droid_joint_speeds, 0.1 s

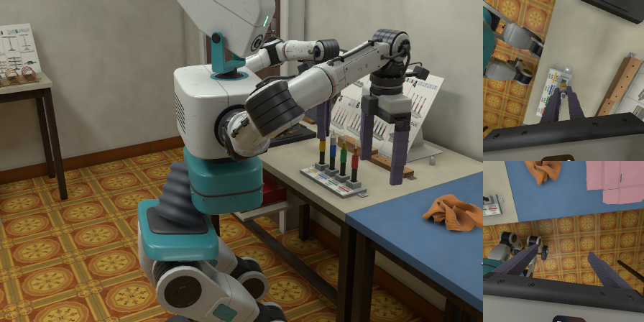R joints 13 118 12 111 126 -102 25, 306 -405 243, 0 0 -100, 0 -100 0, 128. L joints 101 33 -82 111 -76 100 -148, 387 109 131, 0 0 -100, 74 67 0, 18. Torso joints 194. Base. Camera -241 -1393 718, 22 90 -39, 97 -24 -2

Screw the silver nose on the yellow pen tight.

[0.00, 0.00, 0.00, 0.00, 0.00, 0.00, 0.00, 0.00, 0.00, 0.00, 0.00, 0.00, 0.00, 0.00, 0.00, 0.74, 0.000, 0.000, 0.000, 0.00]
